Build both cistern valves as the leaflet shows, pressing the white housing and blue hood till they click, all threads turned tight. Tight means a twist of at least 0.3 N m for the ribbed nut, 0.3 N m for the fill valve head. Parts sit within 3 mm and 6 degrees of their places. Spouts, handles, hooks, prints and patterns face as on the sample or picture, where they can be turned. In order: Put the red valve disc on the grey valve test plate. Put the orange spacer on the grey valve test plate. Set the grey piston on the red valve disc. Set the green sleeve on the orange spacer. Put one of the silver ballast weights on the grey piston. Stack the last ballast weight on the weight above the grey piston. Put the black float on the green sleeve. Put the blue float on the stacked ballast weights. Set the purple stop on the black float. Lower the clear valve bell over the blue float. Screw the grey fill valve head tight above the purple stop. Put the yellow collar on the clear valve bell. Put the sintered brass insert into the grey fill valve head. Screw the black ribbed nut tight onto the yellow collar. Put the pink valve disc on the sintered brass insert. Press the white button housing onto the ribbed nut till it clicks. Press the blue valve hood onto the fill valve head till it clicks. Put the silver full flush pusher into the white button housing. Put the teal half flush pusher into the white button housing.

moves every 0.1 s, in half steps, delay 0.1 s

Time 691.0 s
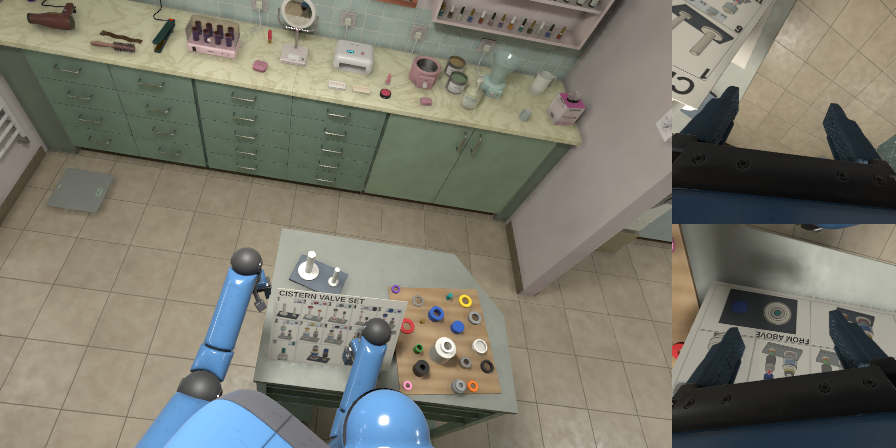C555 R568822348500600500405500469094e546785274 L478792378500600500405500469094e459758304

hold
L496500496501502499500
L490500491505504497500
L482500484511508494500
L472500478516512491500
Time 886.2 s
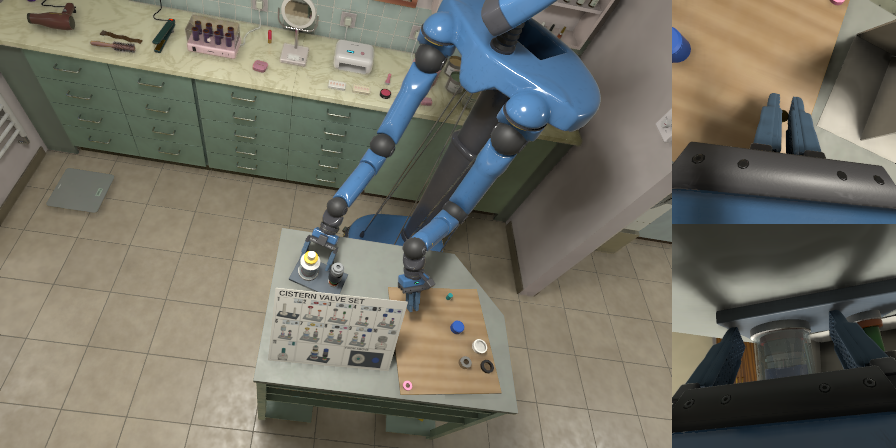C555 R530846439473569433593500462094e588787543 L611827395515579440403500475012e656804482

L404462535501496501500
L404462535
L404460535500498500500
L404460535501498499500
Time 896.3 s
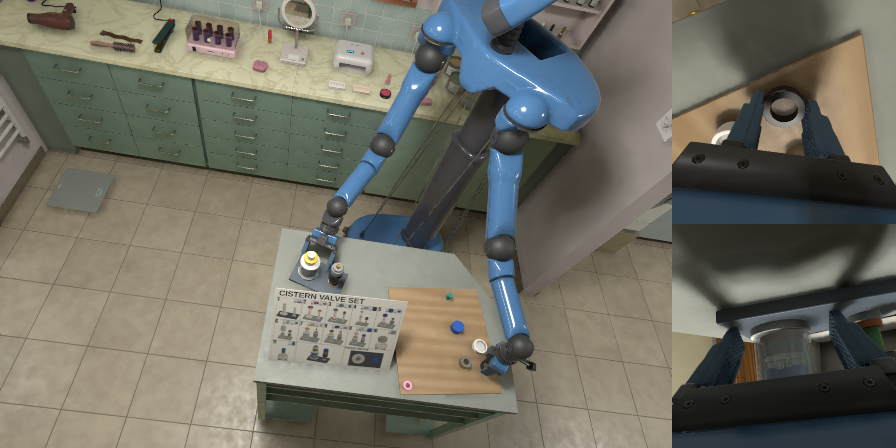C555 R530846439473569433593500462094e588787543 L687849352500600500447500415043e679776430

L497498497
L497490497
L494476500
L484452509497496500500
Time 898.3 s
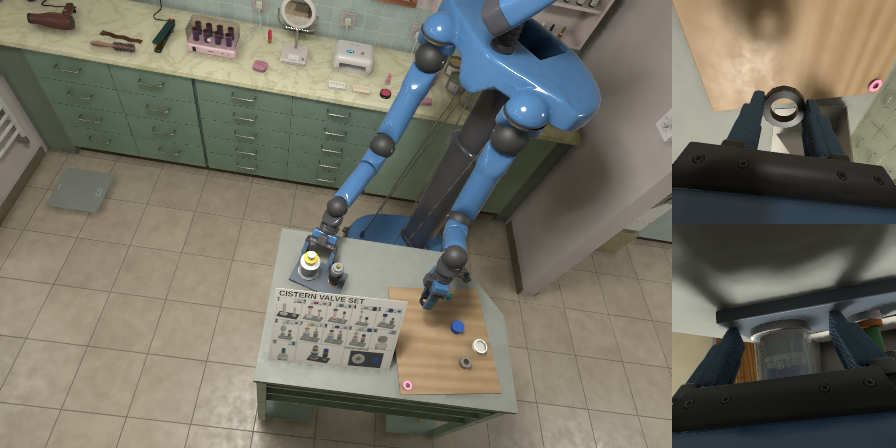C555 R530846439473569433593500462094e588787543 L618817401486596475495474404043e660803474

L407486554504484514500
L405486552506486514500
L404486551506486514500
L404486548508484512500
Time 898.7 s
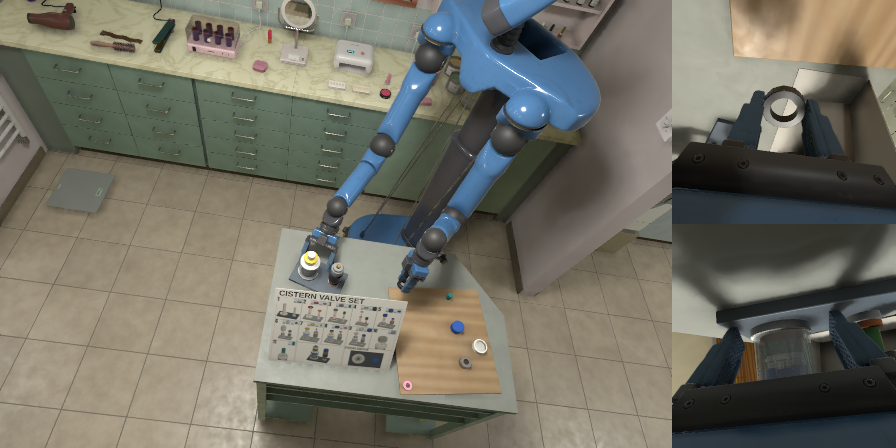C555 R530846439473569433593500462094e588787543 L600814412480595476507477403043e655802477

L402484547508484512500
L400486543509486511500
L400486540510486509500
L400486537512484508500
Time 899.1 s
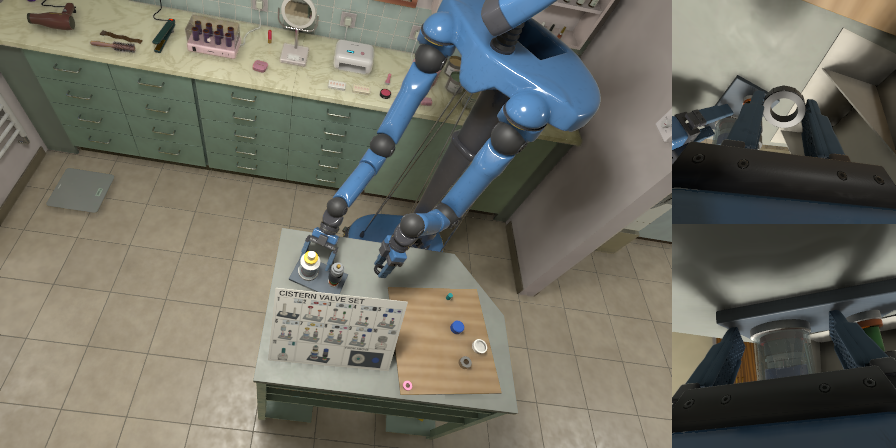C555 R530846439473569433593500462094e588787543 L579811422476595480520484403043e645799476

L398486533513484503500
L397486529513486501500
L397486523511486499500
L396486517513484498500
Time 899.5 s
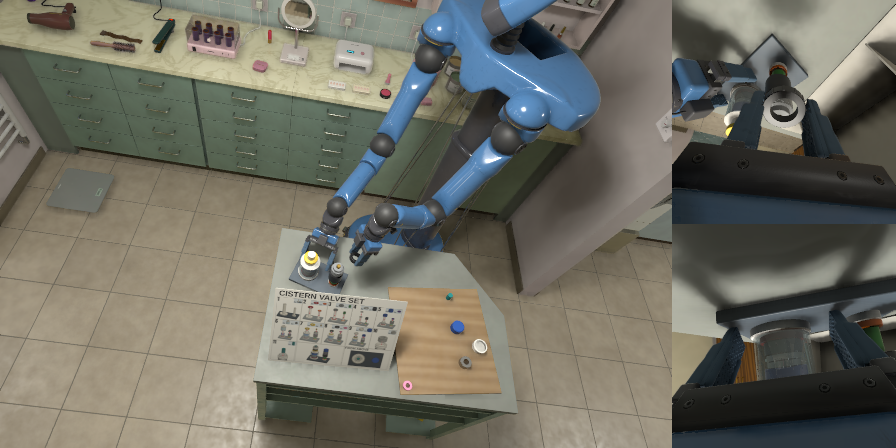C555 R530846439473569433593500462094e588787543 L557807429477596486532493405043e629791472

L396488512512484495500
L398492506512486489500
L401496503512486487500
L421504502512488484500
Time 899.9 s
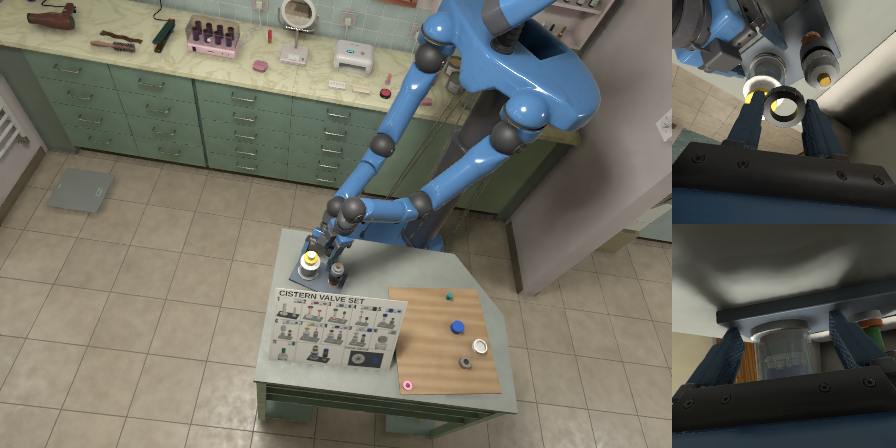C555 R530846439473569433593500462094e588787543 L532805432487599493544500410043e610775468

L445510499513492479500
L463518499510496482500
L474524499506496487500
L486522498504498493500
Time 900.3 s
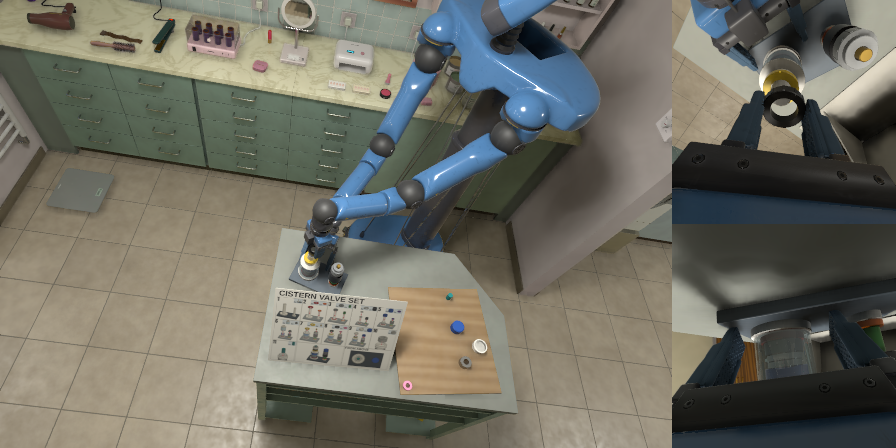C555 R530846439473569433593500462094e588787543 L526809432499600500547500412043e598757465

L493514496
L498510496500500500500
L498504496
hold
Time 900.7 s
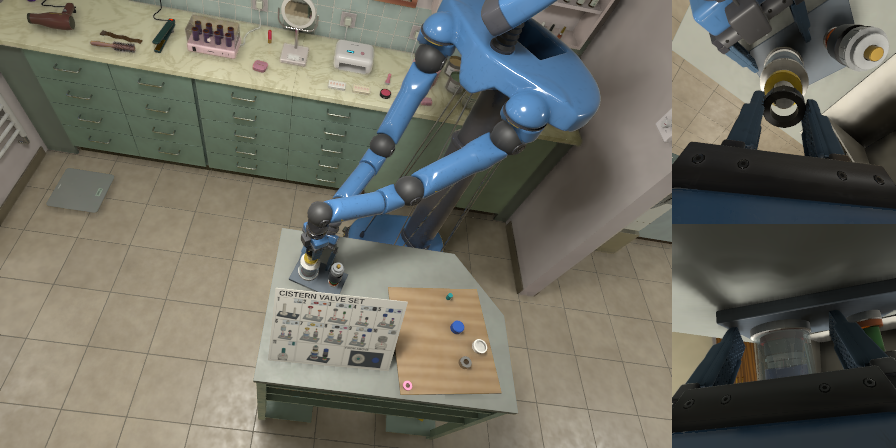C555 R530846439473569433593500462094e588787543 L525810432500600500547500412043e597755464

hold
L497510497
L497518497
L497520497
L497520497
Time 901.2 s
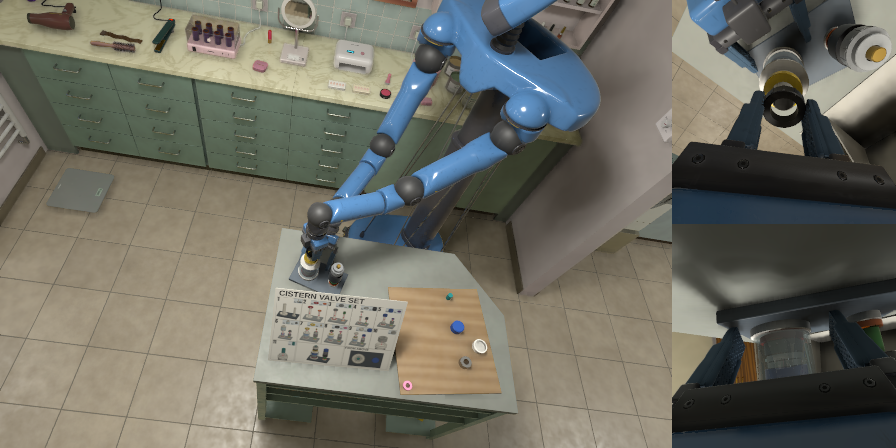C555 R530846439473569433593500462094e588787543 L525812432500600500547500412043e597754464

L497520497
L497520497
L497518497
L499514499500506500500
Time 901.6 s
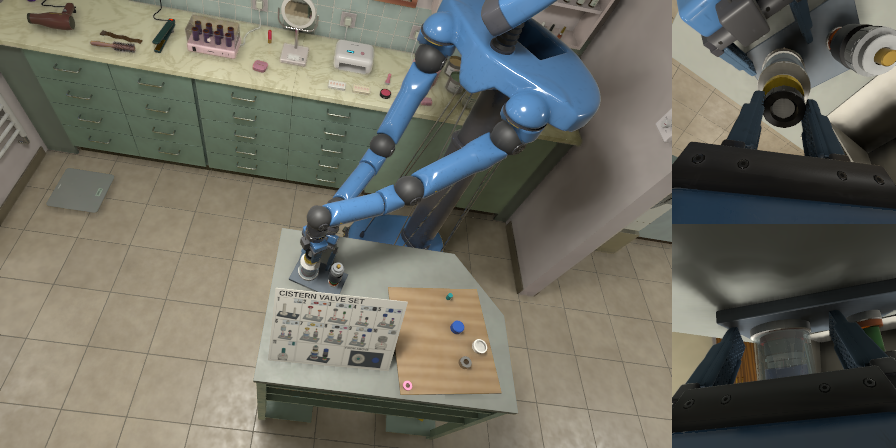C555 R530846439473569433593500462094e588787543 L525816432500600500547500412043e597754464

L499510499500542500500
L499508499501580499500
L500508497501596499500
L500508497500600500500
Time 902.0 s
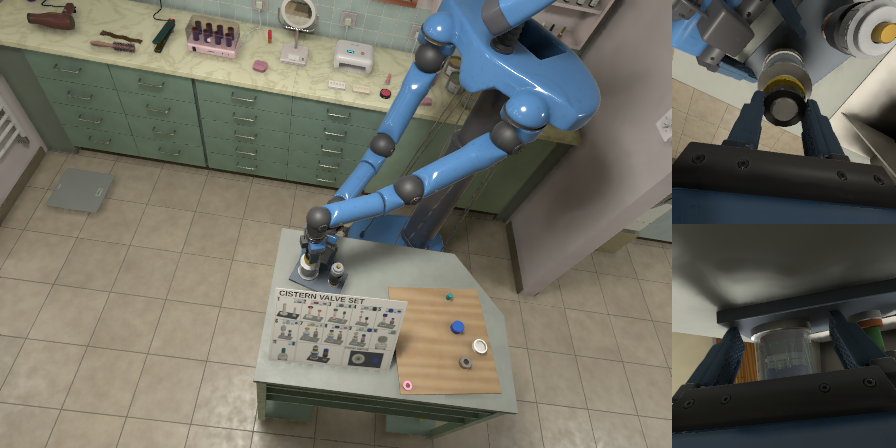C555 R530846439473569433593500462094e588787543 L525817432500600500499500400042e597754464

L500508497501600499500
L500508497501600499500
L500508497500600500500
L498508496500600500500
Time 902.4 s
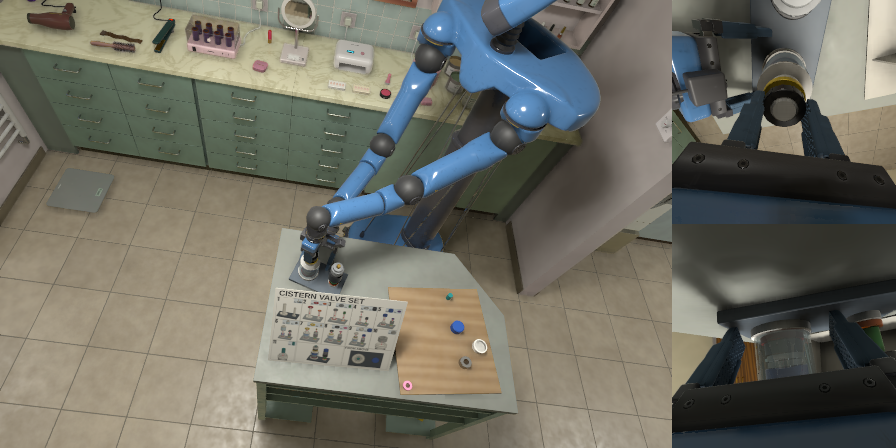C555 R530846439473569433593500462094e588787543 L525817432500600500438500422042e597754465

L500508494501600499500
L500508494500598500500
L498508493500598500500
L497508495501600499500
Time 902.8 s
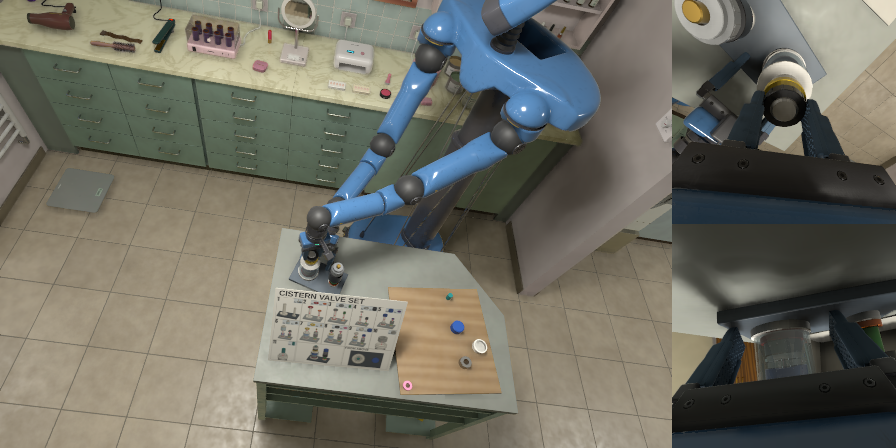C555 R530846439473569433593500462094e588787543 L525817433500600500400500494043e597754465

L497508495500600500500
L497508495500600500500
L497508495501600499500
L497508495500594500500
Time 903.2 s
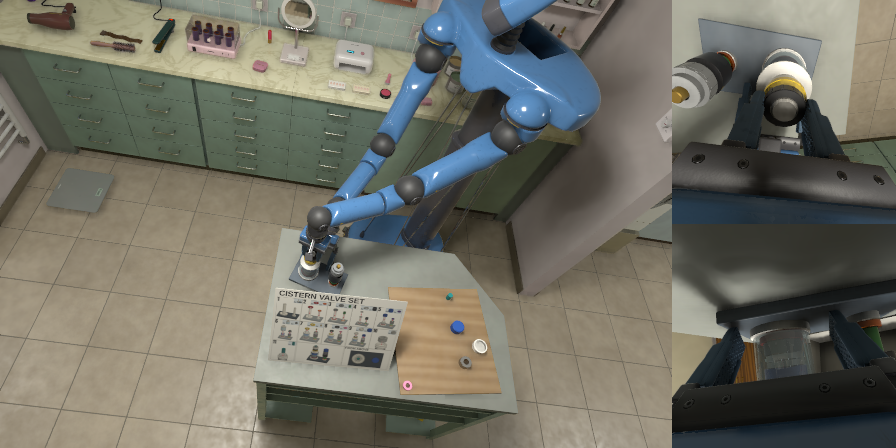C555 R530846439473569433593500462094e588787543 L525817433500600500418500557043e597754464

L495508493500558500500
hold
L494508495500504500500
hold
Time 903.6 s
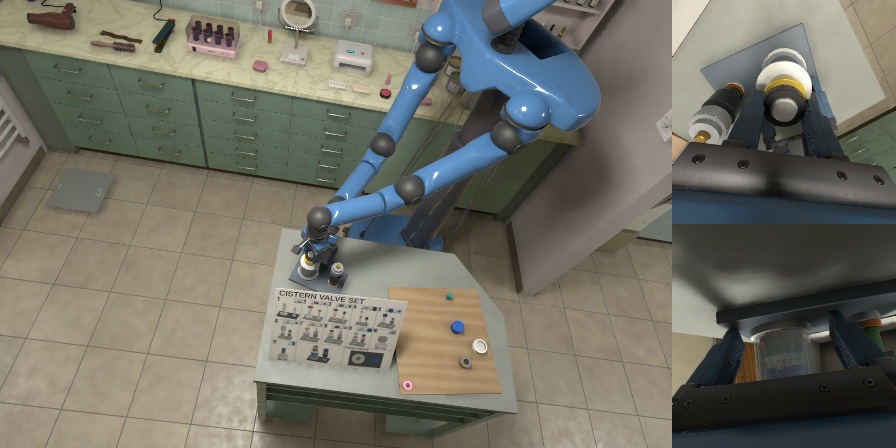C555 R530846439473569433593500462094e588787543 L525817432500600500443500582042e597754464

hold
L494508495500500500511
hold
hold
hold
